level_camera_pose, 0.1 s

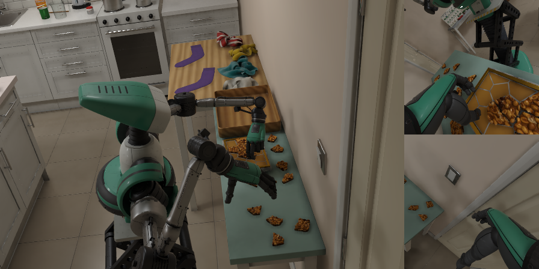R 29 808 919, 3 100 0, 98 -3 17, 96, tips 15 -12 123, 21 106 124, 4 106 125, -13 107 122, -28 104 102. L 85 1161 1590, 0 100 -2, 35 2 94, 41, tips 15 -19 124, 24 -75 125, 6 -75 125, -10 -40 66, -21 -39 60. Base. Camera 1229, -7 54 84, 99 12 0
R507702480503600500598497517096t500500500i500500500m500500500r500500500l500500500 L521790648500600498535502594041t500500500i500500500m500500500r500500500l500500500 B500500500

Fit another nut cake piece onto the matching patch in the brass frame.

L518791633500600498547502588042t500501500i500499500
